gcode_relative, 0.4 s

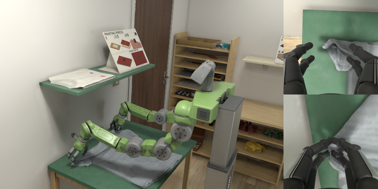R 794 -192 835, 42 0 -91, -91 0 -42, 0, tips 18 -2 147, 18 7 148, -18 6 148, -18 -8 148. L 735 318 873, 41 0 -91, 0 -100 0, 85, tips 19 51 147, 18 -50 147, -18 -50 147, -18 50 147. Base. Camera -359 1483 1854, 45 -83 -33, -87 -50 5

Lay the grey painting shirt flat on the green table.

T1 G91 G1 X0.0 Y0.0 Z0.0 A0.0 B0.0 C0.0 S0.4
T2 G91 G1 X-9.6 Y-9.6 Z40.6 A0.3 B-1.6 C0.0 S89.3
